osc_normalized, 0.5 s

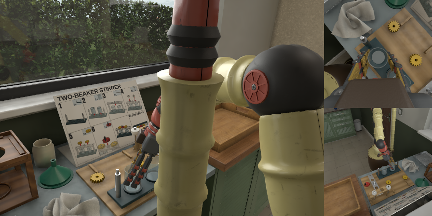R 469 168 84, 7 42 -91, 99 -17 0, 54. Base. Camera -194 260 601, 89 -25 -38, -25 -97 4

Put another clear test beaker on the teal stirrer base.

[0.007, 0.000, -0.034, 0.000, 0.000, 0.000, 0.33, 0.000, 0.000, 0.000]
